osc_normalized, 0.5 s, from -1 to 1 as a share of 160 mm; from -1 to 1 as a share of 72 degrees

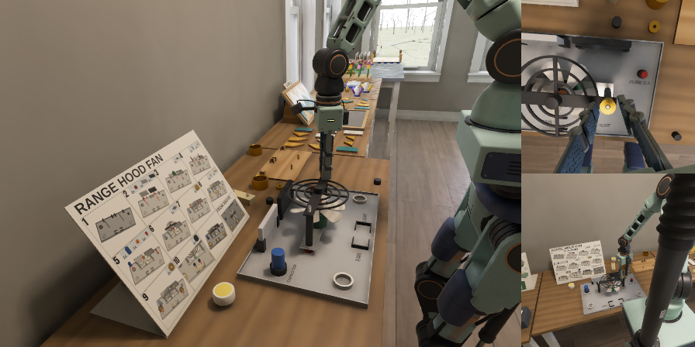R 420 37 148, 1 0 -100, 35 -94 1, 37. Base. Camera 269 857 535, 35 -83 -44, -93 -37 -5

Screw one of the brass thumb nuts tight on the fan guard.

[0.000, 0.000, 0.000, -0.001, 0.000, 0.006, 0.78, 0.000, 0.000, 0.000]
